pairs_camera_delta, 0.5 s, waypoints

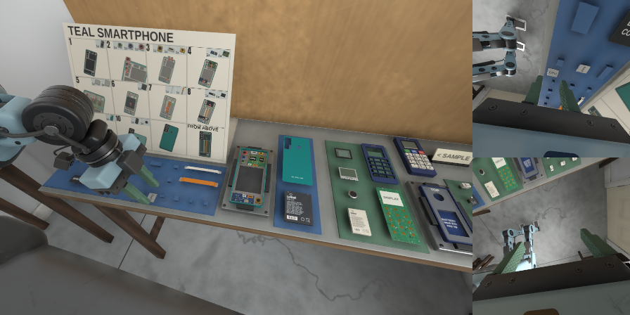R 432 121 67, 0 64 77, 96 21 -18, 110. L -195 74 436, 30 66 69, 18 -75 64, 33. Base. Head 16 50. Camera 415, 0 -64 -77

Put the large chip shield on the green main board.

R: position x=+0 y=+0 z=+0 rotation rx=+0.1 ry=+0.0 rz=+0.1 | L: position x=+1 y=+5 z=+6 rotation rx=+3.7 ry=-13.9 rz=+11.0 | base forward=+0 left=+0 turn_left=+0.0
